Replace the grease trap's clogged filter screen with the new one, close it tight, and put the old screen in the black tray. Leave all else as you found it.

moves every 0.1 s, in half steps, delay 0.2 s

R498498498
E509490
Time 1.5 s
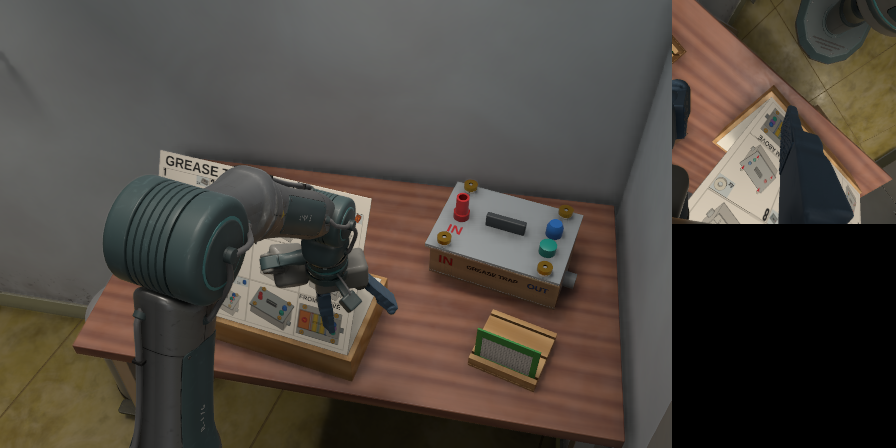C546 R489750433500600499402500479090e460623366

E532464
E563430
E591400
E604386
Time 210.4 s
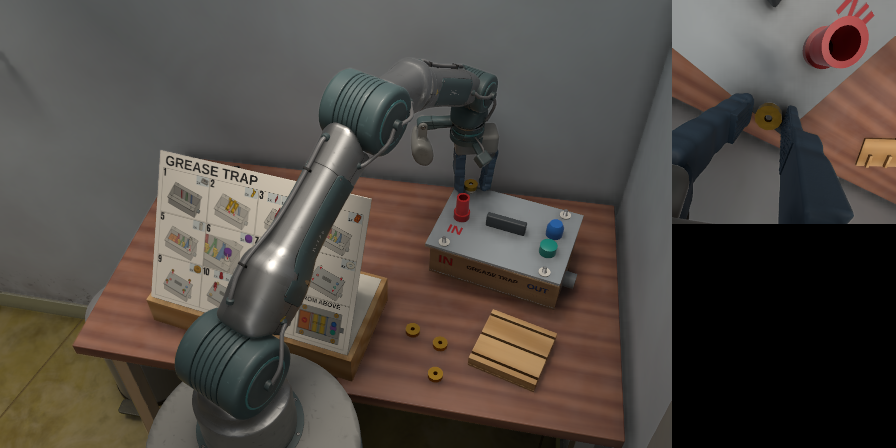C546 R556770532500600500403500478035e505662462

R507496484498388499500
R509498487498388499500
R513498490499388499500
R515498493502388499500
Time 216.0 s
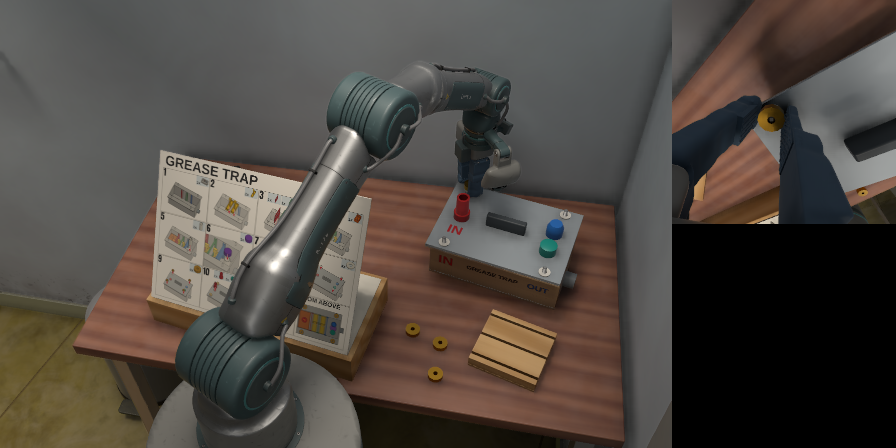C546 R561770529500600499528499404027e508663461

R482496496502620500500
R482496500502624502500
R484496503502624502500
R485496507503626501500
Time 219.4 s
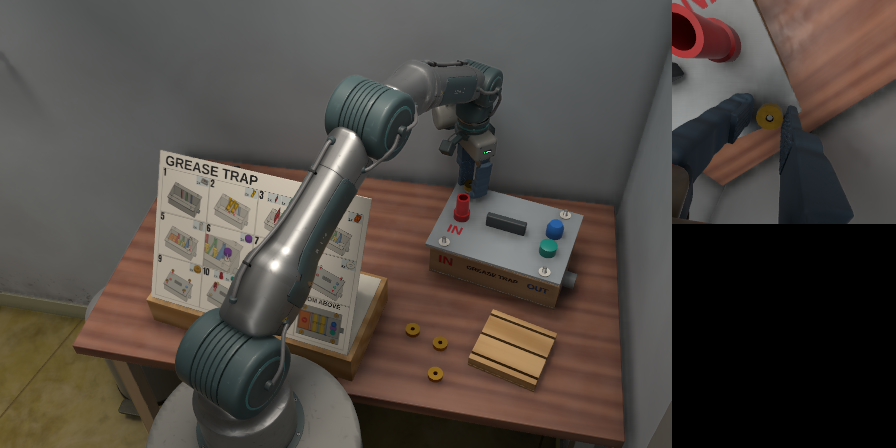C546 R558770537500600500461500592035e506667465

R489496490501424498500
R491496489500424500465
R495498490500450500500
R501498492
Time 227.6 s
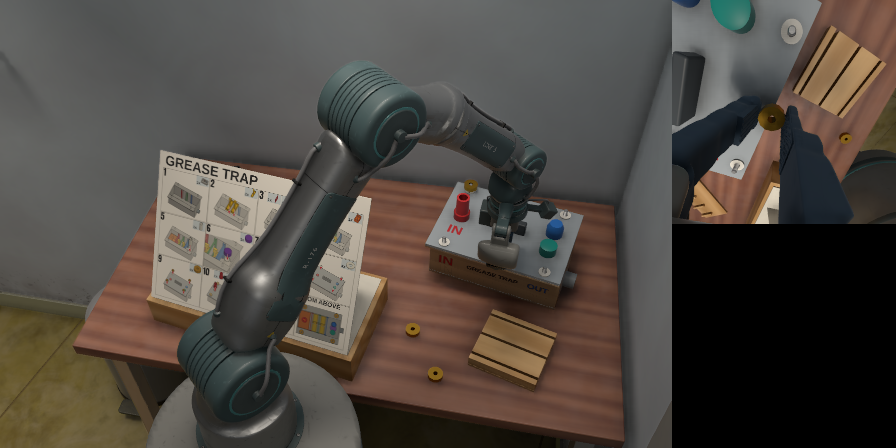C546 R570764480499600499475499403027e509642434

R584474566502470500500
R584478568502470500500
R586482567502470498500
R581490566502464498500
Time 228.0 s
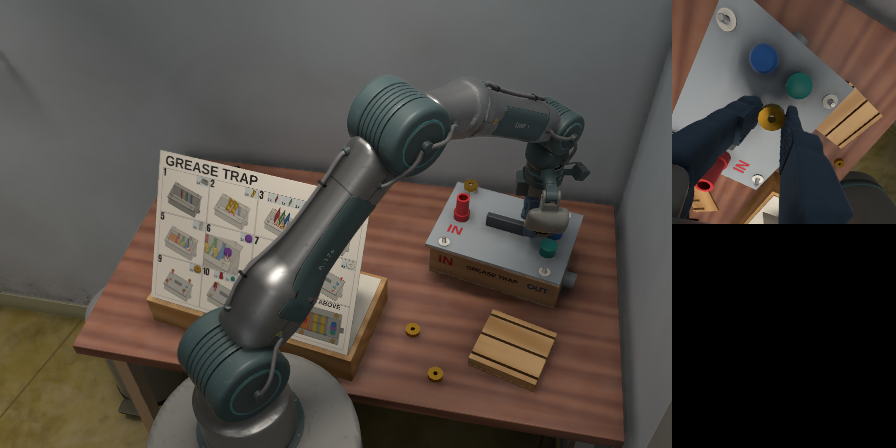C546 R587759494499600499495499400027e518655442

R574500560502456498500
R549512542502454498500
R525518522502460498500
R507510506503476497500
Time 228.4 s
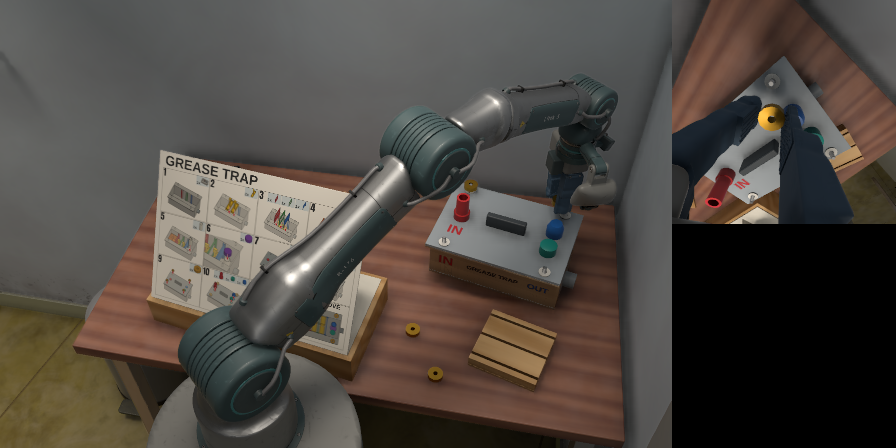C546 R602760506499600499524499403027e528674450

hold
hold
R499496497500500500500
hold
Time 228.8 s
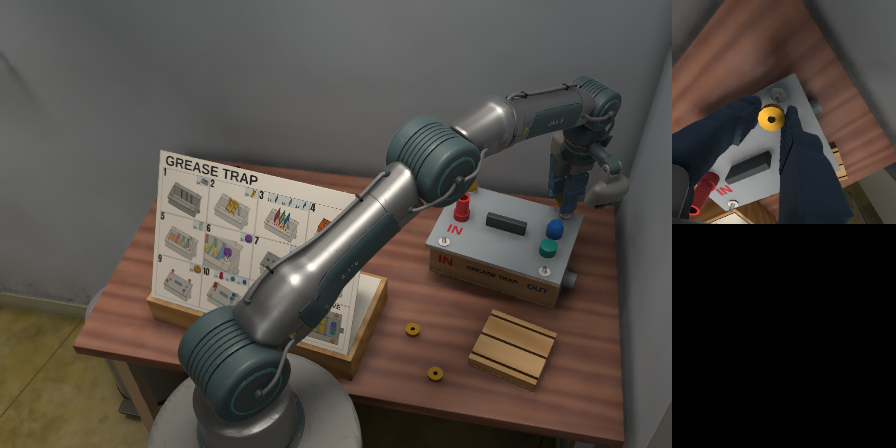C546 R603761507500600500534500406027e528676450

R497498497
R501502498
R512508502
R516514504
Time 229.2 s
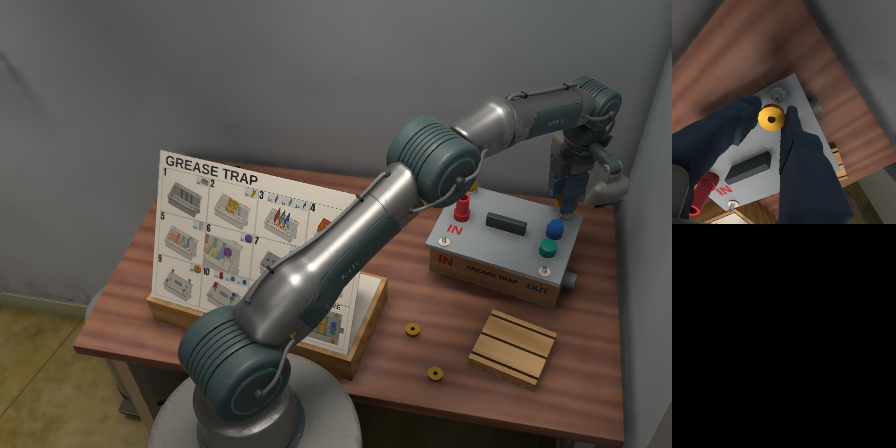C546 R603762507500600500534500406027e529676450

R512520502
R503514499
R499504497
hold
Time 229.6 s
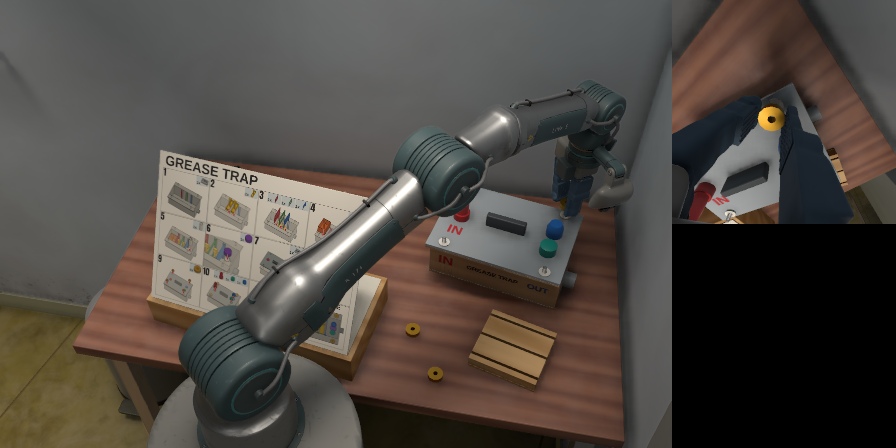C546 R606766508500600500534500406027e531682451

hold
hold
hold
hold
R498496495
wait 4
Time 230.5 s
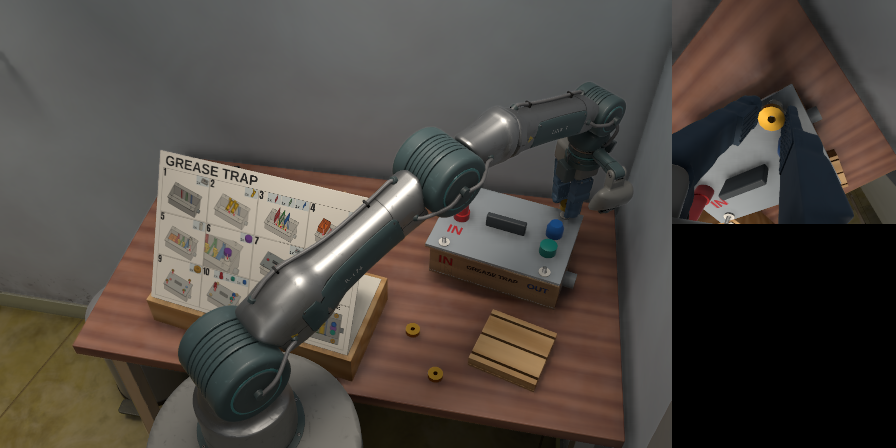C546 R606766508500600500534500406027e531682451

R497498497
R497500497
R497504497
R497506497
R497506497
R497506497
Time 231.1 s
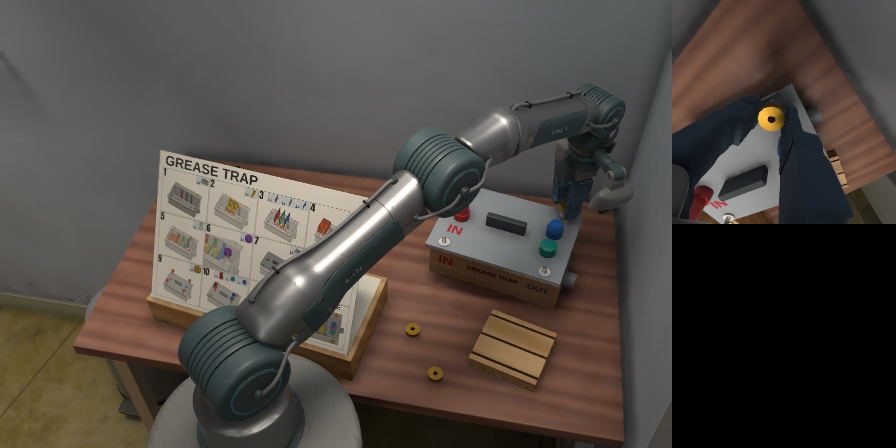C546 R606767508500600500534500406027e531683451

R497506497
R497506497
hold
hold
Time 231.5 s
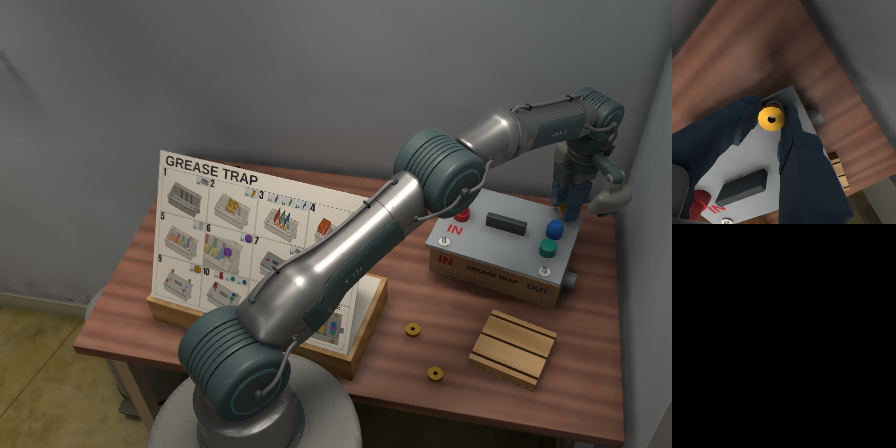C546 R606769508500600500534500406027e531683452

R491500497500548500500
R486500497500598500500
R482500498500624502500
R482500502502626502500
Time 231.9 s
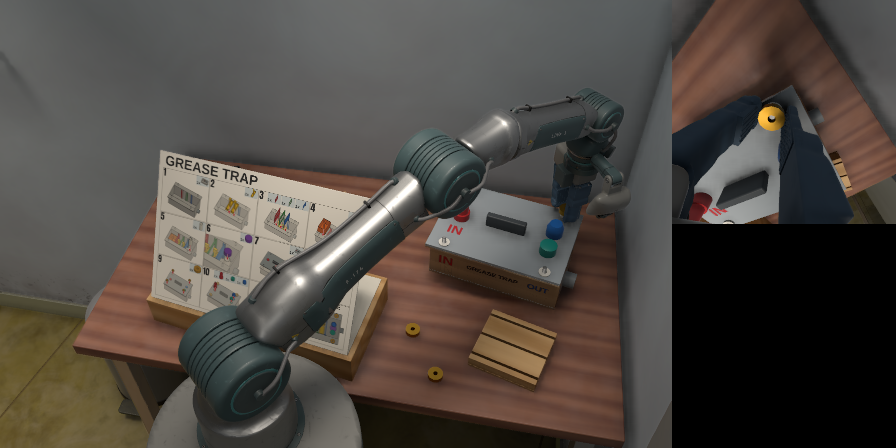C546 R605769508501600500503500400027e530682452

R485500505502626502500
R485500506501626502500
R487500510501624502500
R491500511502624501500
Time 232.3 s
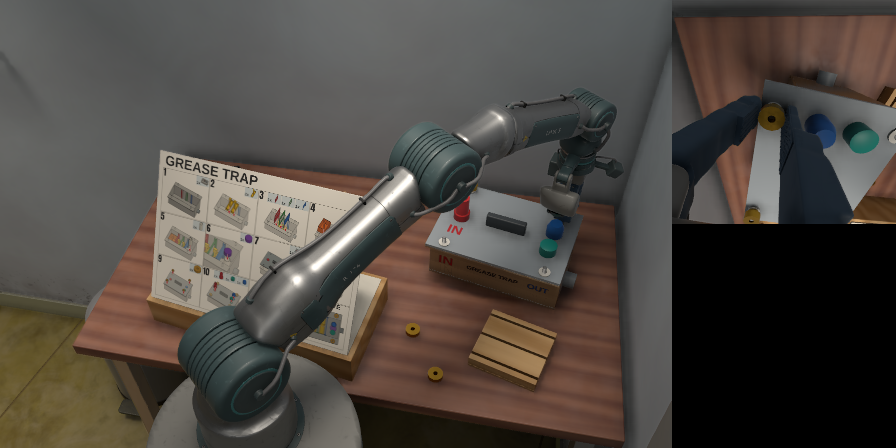C546 R602769509500600499432500426027e529680452

R493500512502624501500
R497500512502626501500
R501500512502626500500
R504500512502626500500
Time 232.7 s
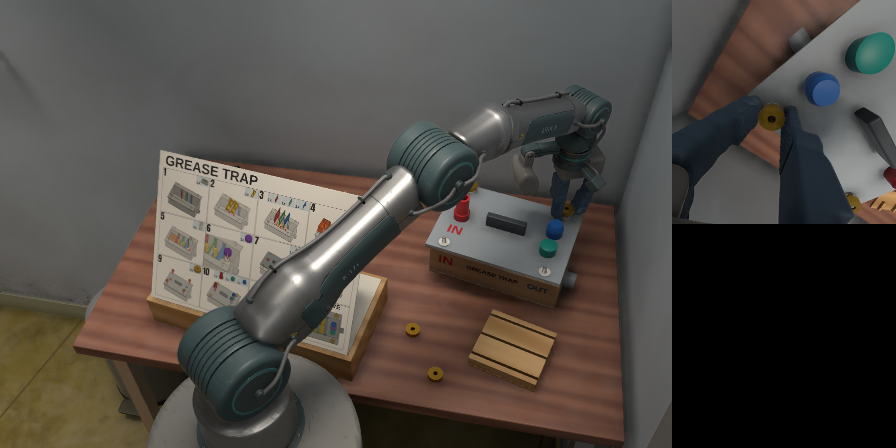C546 R601769511500600499400500504027e529682454

R506500509502624499500
R507500507502616499500
R504498504503576500500
R500498500503532499500
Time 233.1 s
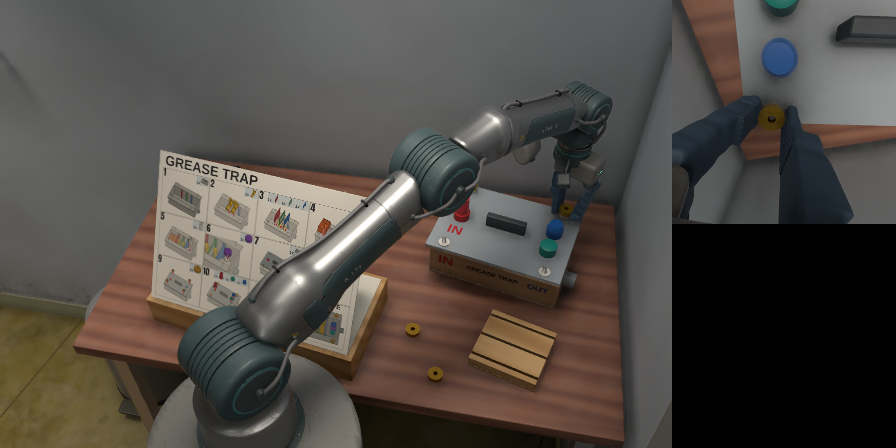C546 R603769514500600499439501579027e530687455

hold
hold
R496498500500500500510
R494498504500500500508
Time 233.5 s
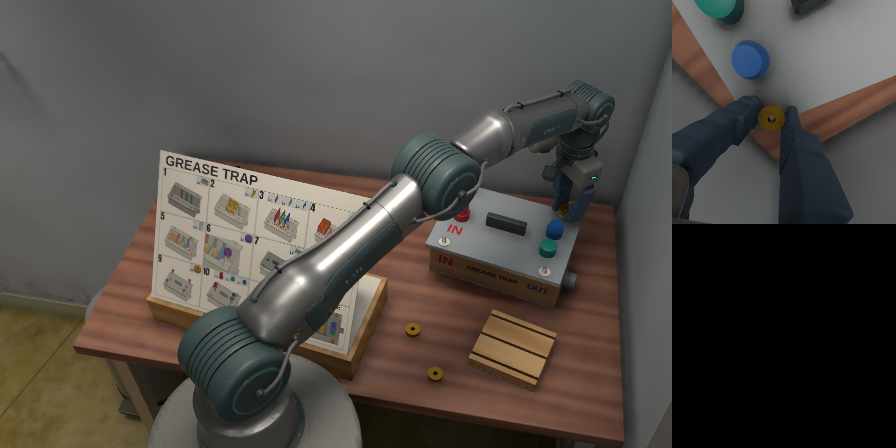C546 R604769514500600500460500592027e530688455

hold
R496496498500492500500
R493496491500452500500
R486496487500406500500
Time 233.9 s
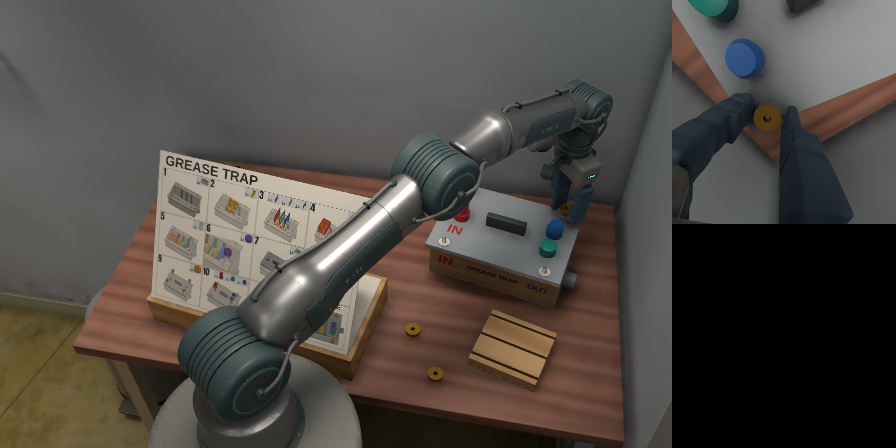C546 R603769516500600499460501591035e530689456

R484496484503380499500
R486496482501376499500
R492496479500376500500
R495496478500376500500
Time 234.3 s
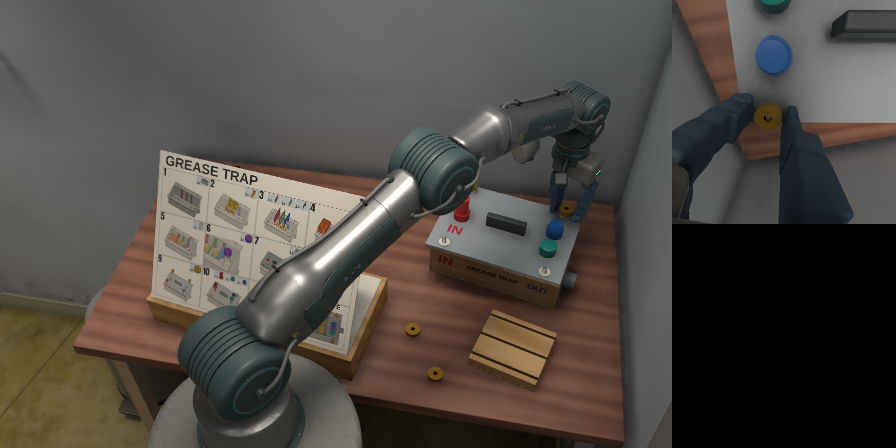C546 R601769513500600500408500539035e529682454

R500496480500376500500
R503498478500376500500
R507498481498376500500
R511496483500378500500
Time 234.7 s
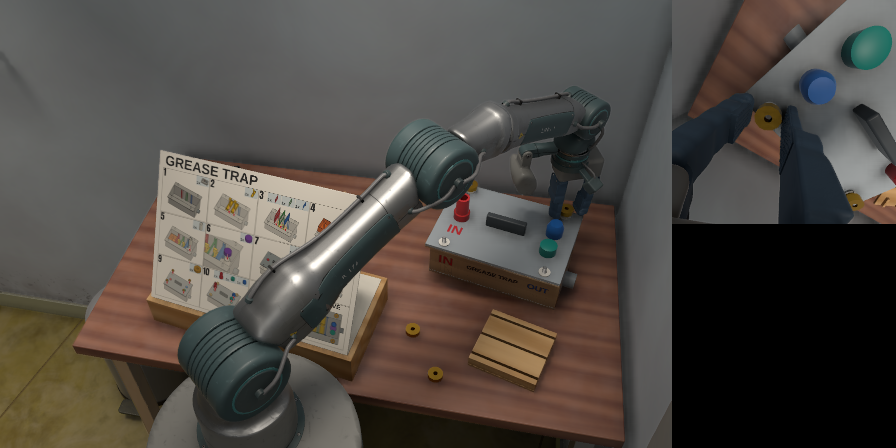C546 R601769509500600500411500455035e529679452

R513496487500378500500
R514496489500384500488
R507498496499424498500
R502498501501468498500
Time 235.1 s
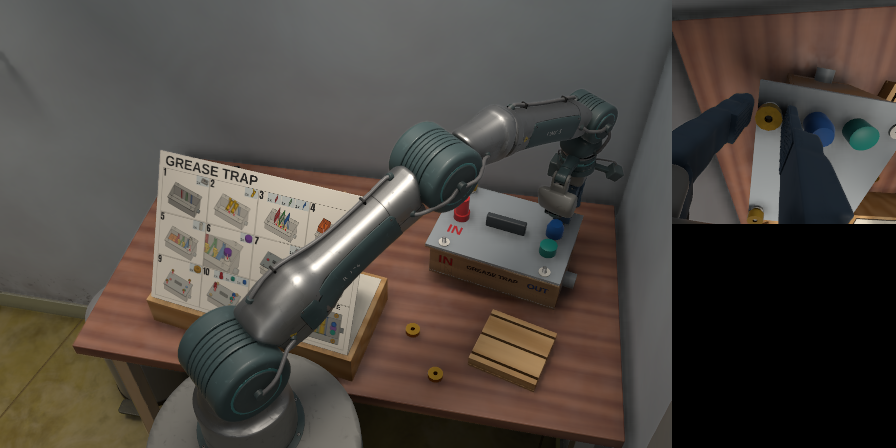C546 R603769507499600500465499406035e530681451

R499496504
R496494497500508500500
R492494499500550500500
R486494502500594500500
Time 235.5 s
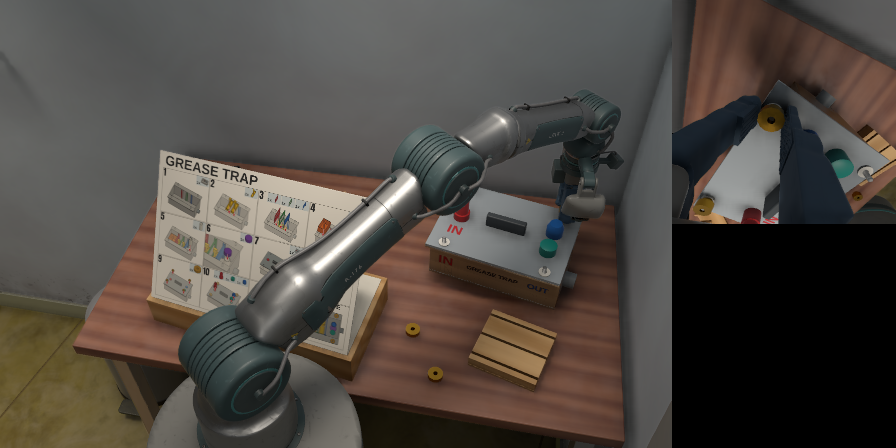C546 R604770508500600500487500401027e530682451

R484494504500618500500
R486494507500622500500
R489494509503624500500
R491496511503624500500
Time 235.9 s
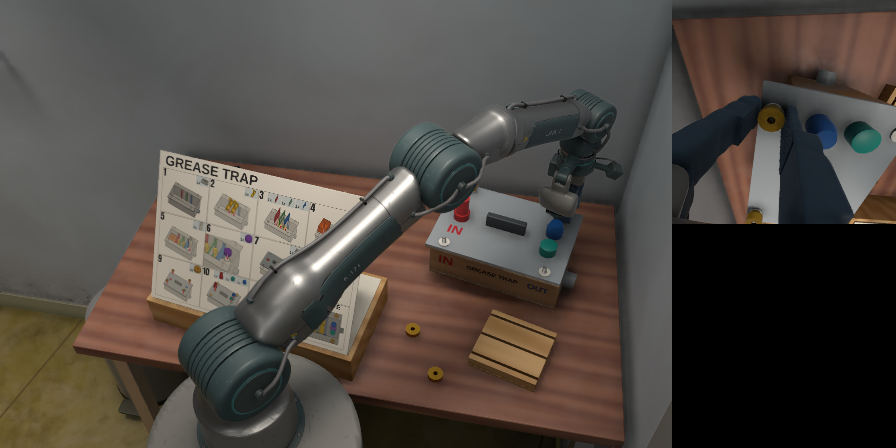C546 R602770509500600499424499435027e529680452

R494494511502624501500
R497494512502624501500
R501496512502624500500
R504496511502624500500
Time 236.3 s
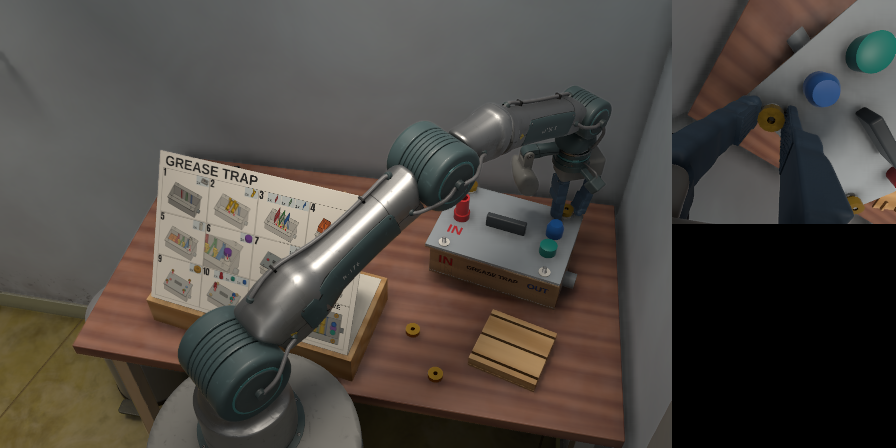C546 R601770512500600499401500517027e529682454

R506496509502624499500
R507496507502616499500
R506494503501576499500
hold
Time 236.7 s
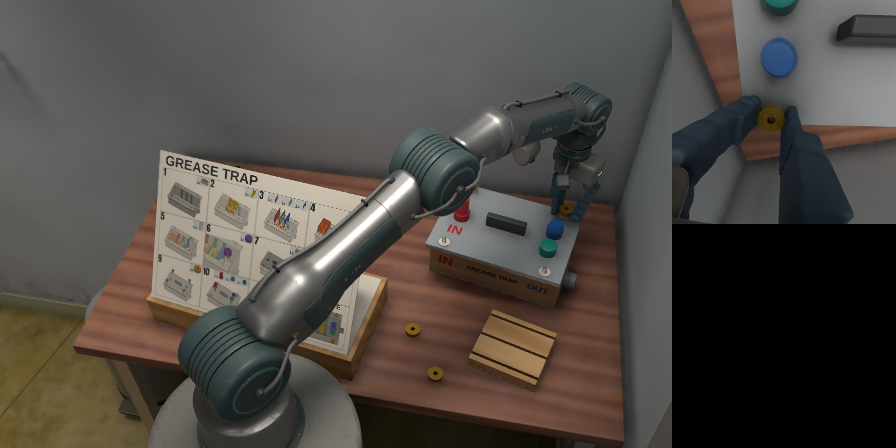C546 R603770514500600499448500585027e530687455

hold
hold
R497494497500500500500
R496494498500500500510
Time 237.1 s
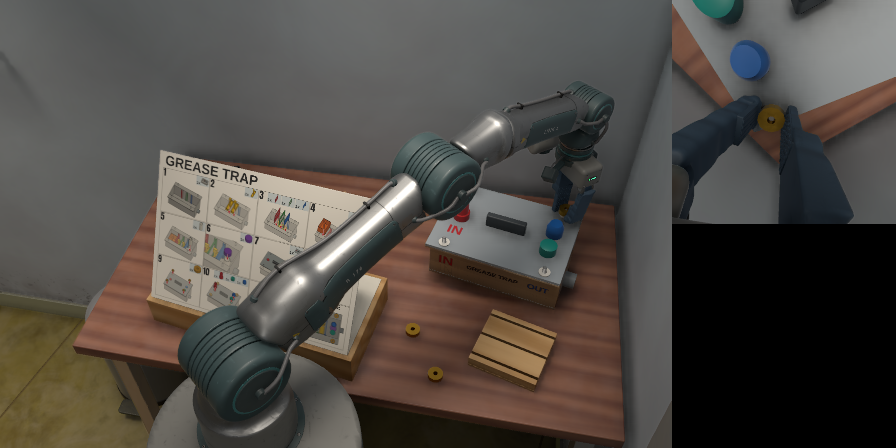C546 R603770514500600499460500591027e530688455

R496494500500500500508
R495494502
R494494504
R494498498500492500500
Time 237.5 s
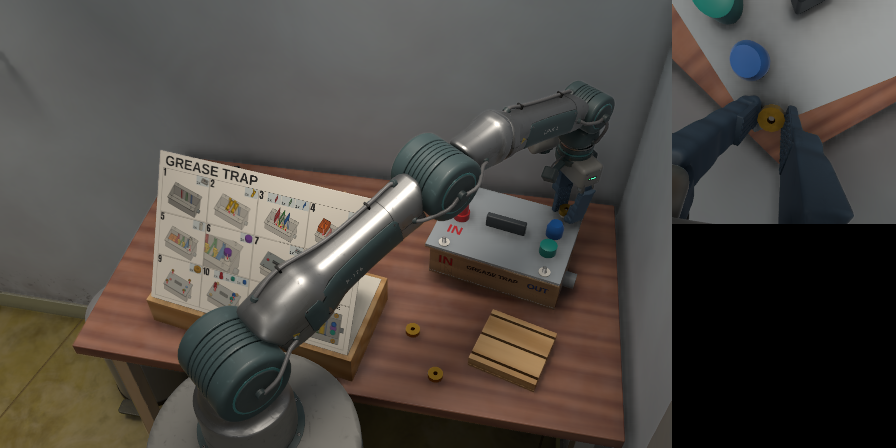C546 R603769515500600499460500592035e530688456

R491498492500452500500
R486498487500406500500
R484496484500380500500
R488496481500376500500
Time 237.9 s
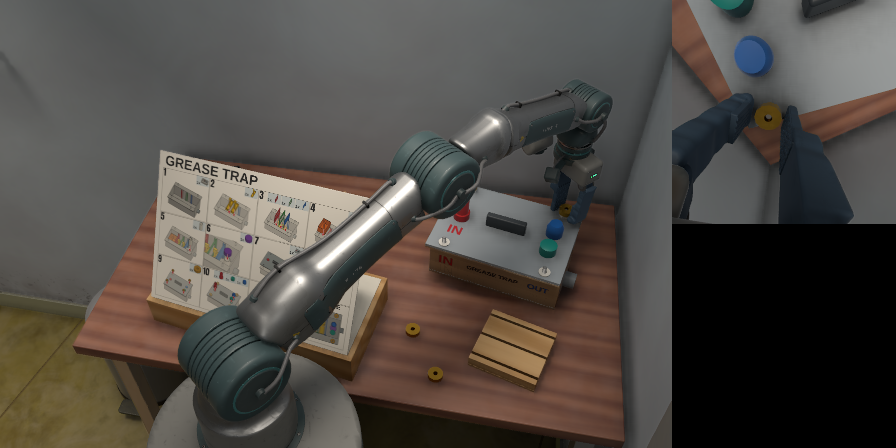C546 R602769515500600499433500574035e529686455

R492496479500376500500
R495498478500374500500
R498496480500374500500
R503496478500376500500
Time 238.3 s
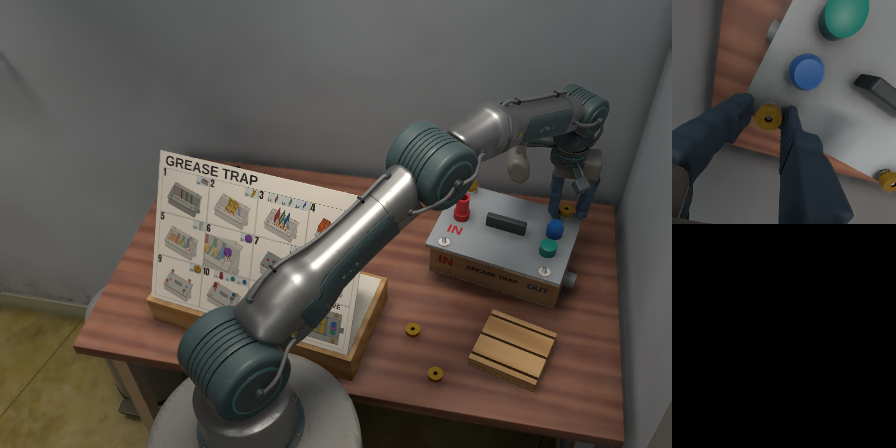C546 R601769511500600500400500496035e528680453

R507496481500376500500
R511498483500376500500
R513498487500374500500
R513498490499382498488
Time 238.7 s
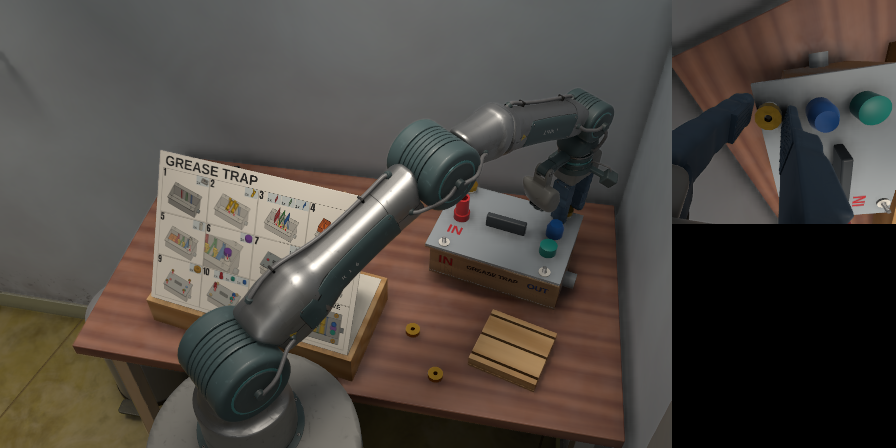C546 R602769508500600500439500421035e529679451

R507496497499424498500
R502496501500470500500
hold
R498496496502508500500
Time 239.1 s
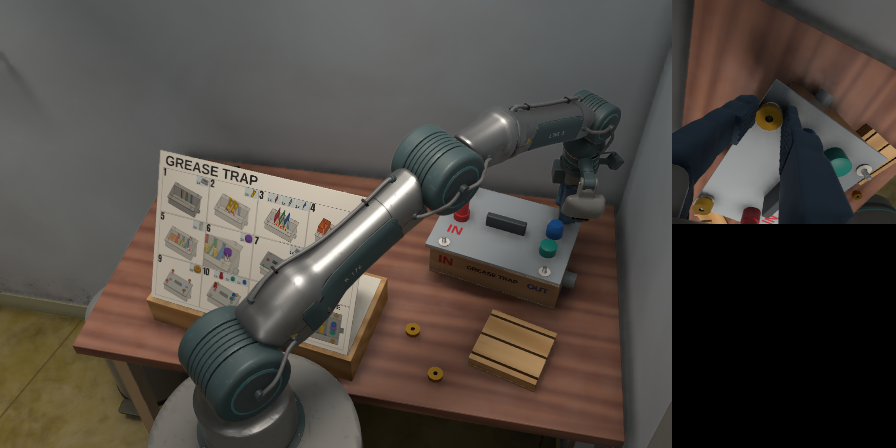C546 R604769508499600499490499400027e531682452

R492496499500550498500
R488496501500594500500
R484496503500620500500
R487496506500624500500
